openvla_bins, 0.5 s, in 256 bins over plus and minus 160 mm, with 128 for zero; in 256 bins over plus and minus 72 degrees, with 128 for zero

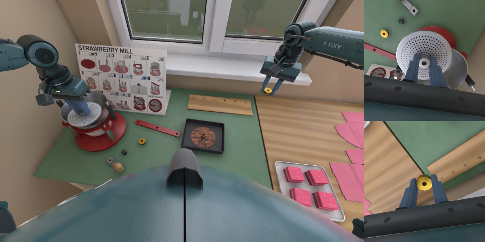R 336 -121 619, 1 61 79, -87 -39 31, 27. L -336 -35 536, 0 62 79, -99 -11 9, 20. Base. Head 1 53. Camera 621, 0 -61 -79

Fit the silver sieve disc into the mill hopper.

128 128 128 128 128 128 48 102 101 167 128 127 128 33 128 128 128 128 128
